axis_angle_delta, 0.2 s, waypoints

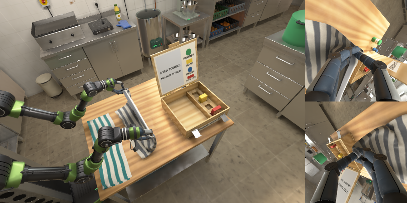R 727 -353 227, 64 -4 -77, -70 40 -60, 0, tips 0 -5 145, 12 6 147, -12 2 146. L 756 90 195, 64 -4 -77, 76 21 62, 0, tips 0 3 144, 12 0 145, -12 -7 148. Base. Camera 609 -722 952, 26 59 -76, 85 -52 -11

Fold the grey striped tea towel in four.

right position: 3.5 -0.3 -2.5; rotation: 0.06 1.00 0.00 2.1; thumb: 0.0 1.9 -1.1; index: 0.0 -1.8 -0.9; middle: 0.0 -1.4 -0.7
left position: 3.5 -0.2 -2.2; rotation: 0.06 1.00 0.00 2.1; gripper: 0.1; thumb: 0.0 -1.8 -1.0; index: 0.0 1.3 -0.8; middle: 0.0 1.9 -0.9
base: 0.0 0.0 0.0
